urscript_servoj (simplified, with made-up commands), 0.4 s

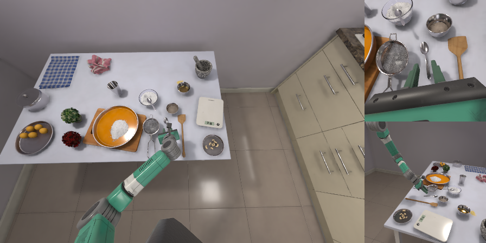R joints 61 -33 -54 107 15 -69 109, 377 248 59, 42 55 -72, 79 -61 0, 31. Torso joints 271. Camera 245 33 799, 29 22 -93, 60 -80 0
servoj([1.0620, -0.5691, -0.9487, 1.8665, 0.2673, -1.1988, 1.8959])
rq_move(184)
set_torso([0.271])

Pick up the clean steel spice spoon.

servoj([1.0638, -0.5735, -0.9550, 1.8880, 0.2586, -1.2172, 1.9051])
set_torso([0.239])
